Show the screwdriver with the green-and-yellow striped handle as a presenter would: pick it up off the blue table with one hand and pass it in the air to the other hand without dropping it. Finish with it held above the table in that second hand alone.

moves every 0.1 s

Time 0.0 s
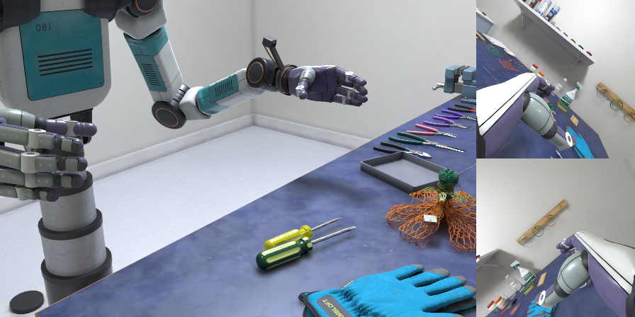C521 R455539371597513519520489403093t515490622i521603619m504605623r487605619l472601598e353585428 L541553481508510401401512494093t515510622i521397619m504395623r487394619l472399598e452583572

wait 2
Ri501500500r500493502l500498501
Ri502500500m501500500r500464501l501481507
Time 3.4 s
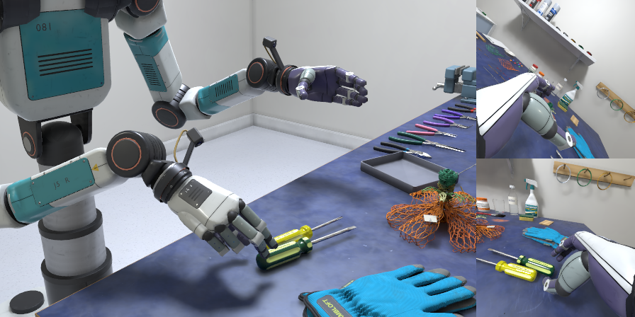C521 R503595410558581511552474419044t515518622i524578623m506576623r491531578l482532570e383588431 L541553481508511401401512494093t515510622i521397619m504395623r487394619l472399598e452583572

R515519500t500501500e509499500
R509512502i500498500m500498500e506499502
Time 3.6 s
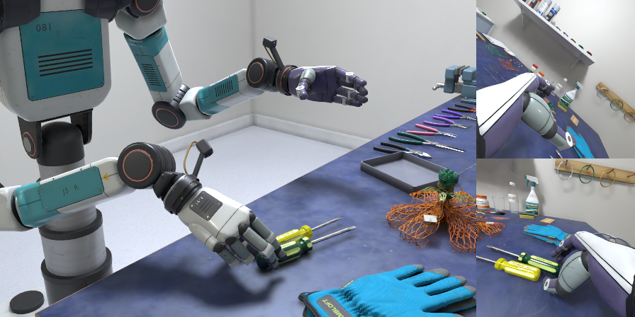C521 R506598410558581511552474419042t516519622i524576623m506576623r491531578l482532570e385588431 L541553481508510401401512494093t515510622i521397619m504395623r487394619l472399598e452583572

R505507501t500506499i499496500m500496499r500499497l501500498e503498498
R503506500t499500500i500500499m500501500r500500499l500500501e502499496
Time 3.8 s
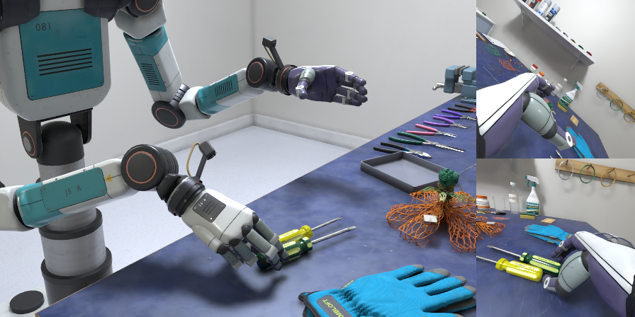C521 R507599410558581511552474419037t517522621i523574623m506574623r491531577l482532569e385588431 L541553481508510401401512494093t515510622i521397619m504395623r487394619l472399598e452583572

Ri500501500m500502500l500500501e501500498 L500500500
Rt497495501r500500501
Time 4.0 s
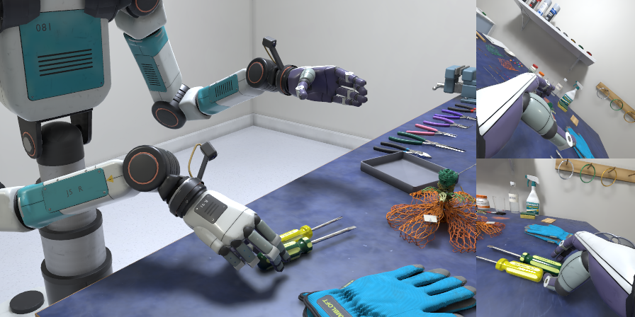C521 R507599410558581511552474419037t518523621i524576623m506576623r491531578l482532570e386588430 L541553481508510401401512494093t515510622i521397619m504395623r487394619l472399598e452583572

Rt496494501
hold
Rt497500501i500496500m500496500 L499498495501501499500t500496500i500503501m500504500r500504500l500502501
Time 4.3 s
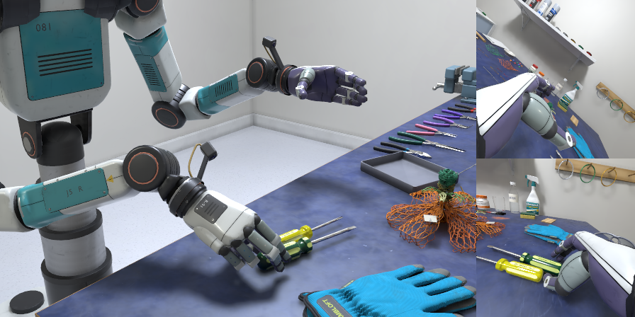C521 R507599410558580511552474419038t518523621i524576623m506576623r491531578l482532571e386587430 L541553481508510401401512494093t515510622i521397619m504395623r487394619l472399598e452583572

Rt497501501i500494500m500495500 L497495489504504497500t500493500i500506502m500507500r500507500l500505503
R499504500t497502501i500494500m500495500 L495492482506506495500t500490500i500509503m500510500r500510500l500507504
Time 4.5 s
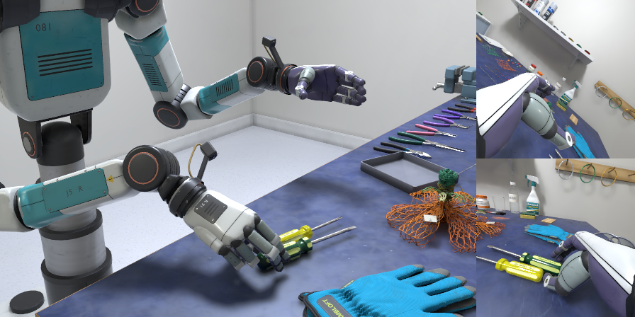C521 R507599410558580512552474419034t518524621i524573623m506573623r491531579l482532571e386587430 L540552479505513401401514497092t515506622i521399620m504398623r488398620l472400600e454583572

Rt497502501i500494500m500495500 L494491476508508493500t500489500i500510503m500511500r500511500l500506503
Rt497502501i500494500m500495500 L493490472509509492500t500489500i500511502m500511500r500511500l501507503
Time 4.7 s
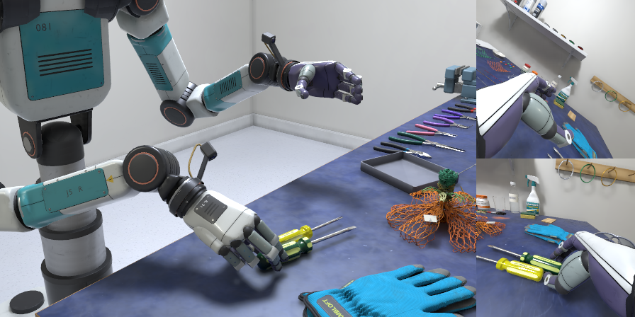C521 R507599410558580512552474419029t518526621i524570623m506571623r491531579l482532571e386588430 L538550474500519402402519503080t515500622i521405622m504405623r488405620l472405602e460582572

Rt497502501i500494500m500495500 L492490472509509492500t500489500i500511501m500511500r500511500l501508503
Rt497502500i500493499m500495500 L492491473509509493500t500490500i500511501m500511500r500511500l501509503
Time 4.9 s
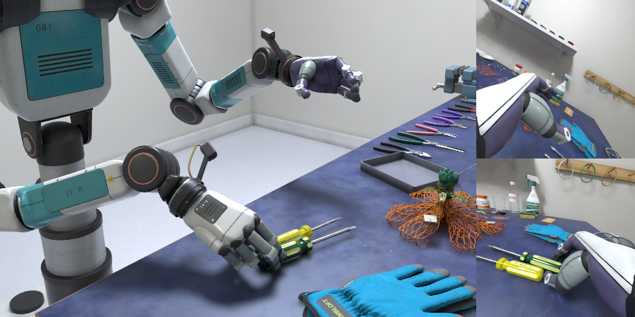C521 R507599410558580512552474419024t518528622i524567623m506568623r491531579l482532571e386588430 L537548468495525403404525512066t515493622i521412623m504412623r488412620l472409604e466580571

Rt497497500i500498500m500495500 L492491472509509493500t500493500m500505500r500505500l500510503
Rt497506498i499494499m500497499r500500499l501500500 L492491472508509492500t500494500i500505500m500505500r500504500l500502501
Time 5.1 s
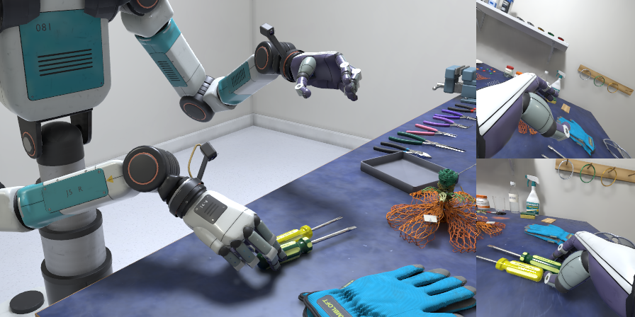C521 R507599410558580511552474419023t518527622i524565623m506566623r491531579l482532571e386588430 L535547462490533406406529520055t515488622i521418623m504417623r488417620l473415605e473578570

Rt499518494i498489497m500492496r500499496l501500497 L492492472508509492500t500503500i500501500m500501500r500503500l500502501
Rt500529489i498483496m499487494l502499496 L492492472509509493500t500492499i500507500m500505500l500502500
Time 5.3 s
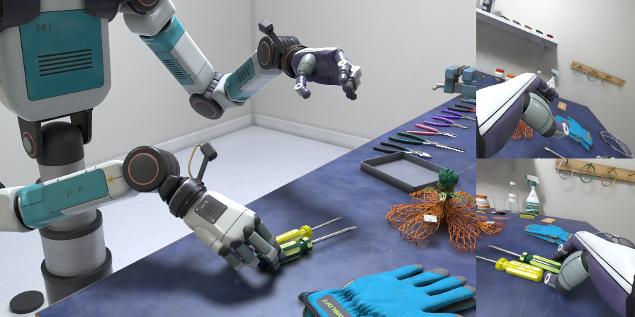C521 R507599410558580511552474419022t518528621i524565623m506565623r492531578l482532570e386588430 L533545455486539409410533528051t515486622i521420623m504419623r488418620l472416606e480575567

Rt501530487i498483495m499486494r500499496 L492492472509509492500t500503500i499500500m500502500l500503501
R499497500i497482495r500499496l502499496 L491493472509509492500t500499500i500500499
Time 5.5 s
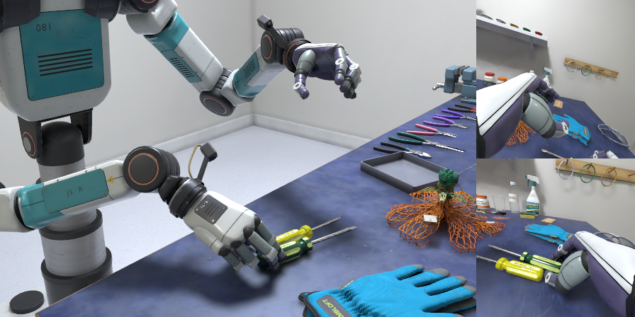C521 R507599410558580511552474419020t518529621i525564623m506565622r492530575l483531567e386588430 L531544449482546413414536537046t515484622i521423623m504421623r488420620l472418606e487572564

R499490499r500499496l502499496 L491494471509509493500t500501500i500498500
R499478499t500525490i497485496m500488495r500499496 L491495471509509493500t500498500
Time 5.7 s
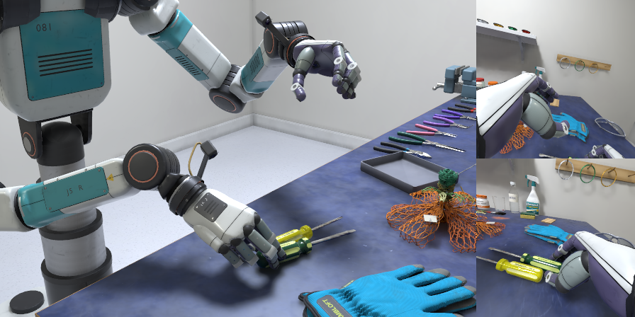C521 R507598410558581511552474419020t517529621i524564623m506565622r492530573l483531564e386587430 L529543443479553418419538545050t515486622i521421623m504421623r488420620l472419607e493569559

R499466499501499499500t501520492i498487497m500490496r500499496l501499496 L491496472508509492500
R500457497501498498500r500499496 L490497472508509492500
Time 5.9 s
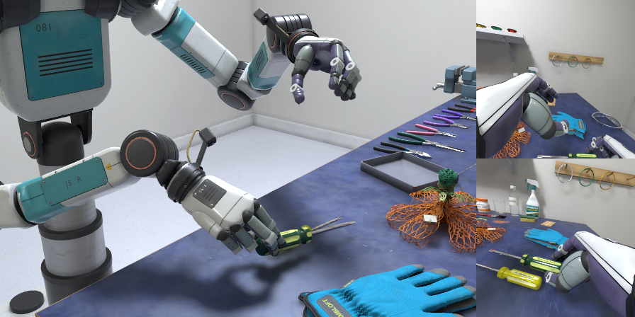C521 R507593410558581511552474419020t517529621i523564623m506565622r492529572l484530563e387587428 L527543438477558422423539551049t515485622i521421623m504421623r488420620l472419607e498566554

R500452495501497498500t502524490i498486496m499489495r500499496l500500497e510488479 L490499471509509492500
R500451493502496498500t503528488i498485496m499488495r500499496e511486476 L490502471509509492500
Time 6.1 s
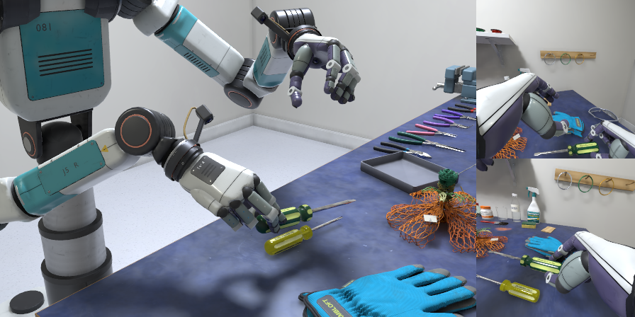C521 R507580409559579514554474420020t516528621i523563623m506565622r492528569l484530560e390584424 L525543430475566429431540561048t515484622i521421623m504421623r488420620l472419607e502564548

R499451490502496498500t504530486i498484495m499486494r500499496e512485477 L490505472508509493500
R500456489502497497500r500500496l500501499e511485479 L491508477508508494500
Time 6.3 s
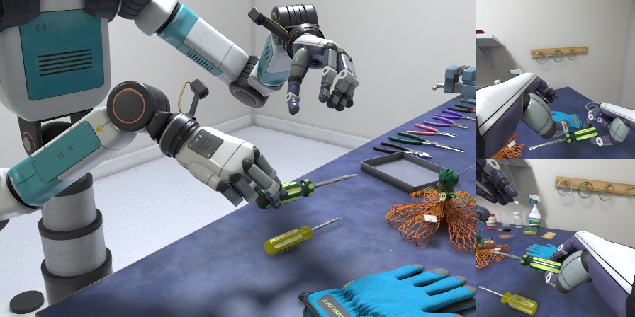C521 R507570407560578517556474421020t517529621i523564623m505564622r492528568l483530559e392581419 L522544424474572436438539568048t515484622i521421623m504421623r488420620l472419607e505561542

R500463489501497497500i498483495l500501499 L493510483506507494500
R500476492501498499500t503530487l500501499 L495507490504504496500
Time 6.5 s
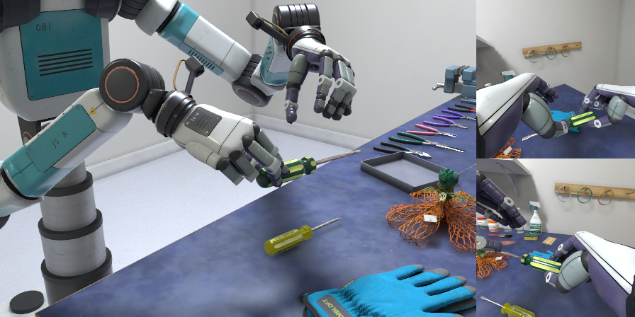C521 R507561404561577519557474422020t517529621i523564623m505564622r492528566l483530558e394578415 L521547420474577441444538574048t515484622i521421623m504421623r488420620l472419607e507560538

R500489496
Rt503529487r500501498 L500500500500500500500
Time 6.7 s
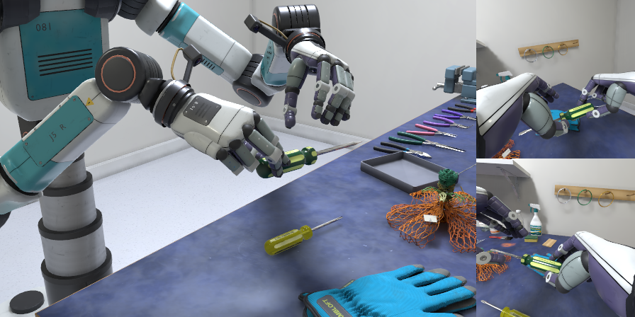C521 R507559403561577520557475422020t517529621i523564623m505564622r492528565l483531557e395576413 L520547419475578443445537575048t515484622i521421623m504421623r488420620l472419607e507560536

hold
Li500497500m500501500
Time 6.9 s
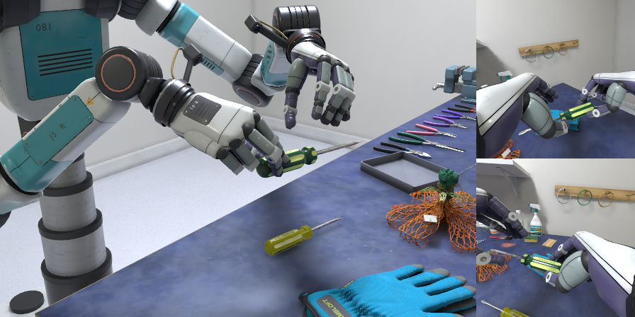C521 R507559403561577520557474422020t517529621i523564623m505564622r492529565l483531557e395576413 L520548419475578442445537575048t515484622i521421623m504421623r488420620l472419607e507560537

L499503497t500497500i500501500m500504500r500504500l500503501
L497510492499501501500t500496500
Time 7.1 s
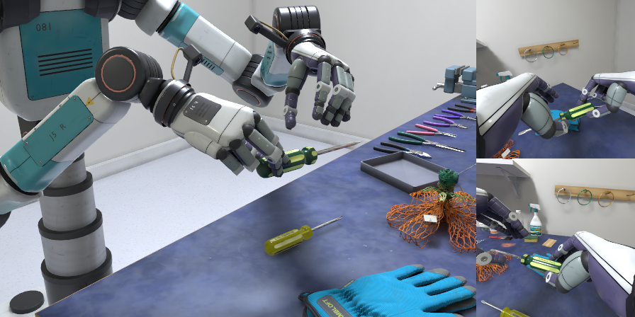C521 R507559403561577520557474422020t517529621i523564623m505564622r492529565l483531557e395576413 L520548419475578442445537575048t515484622i521420623m504422623r488421620l472419607e507560536

L494518487i500501500
L492523483499501501500i500502500
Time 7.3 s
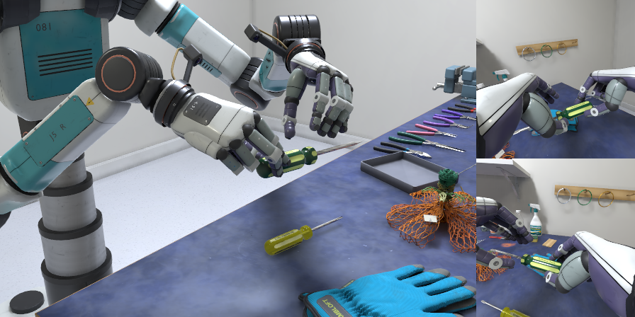C521 R507559403561577520557474422020t517529621i523564623m505564622r492529565l483531557e395577413 L519552416473577442445537575043t515481622i521422623m504425623r488424620l472422607e505562534

L492521484
L494515488l500501500
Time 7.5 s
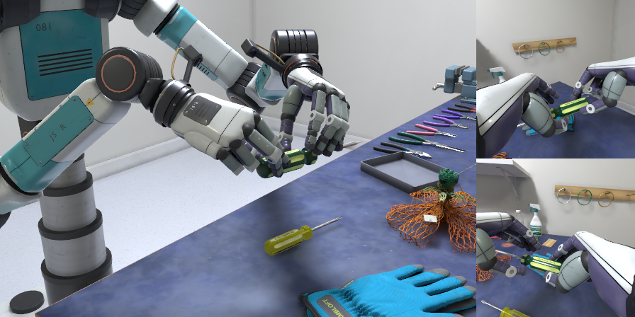C521 R507559403561577520557474422020t517529621i523564623m505564622r492529565l483531557e395577413 L517557412472577442446537575042t515480622i521422623m504425623r488424620l472422607e503564532

L496510493t500496500i500503500m500503500r500504500l500504501
L498506496t500495500i500506500m500505500r500506500l500505501
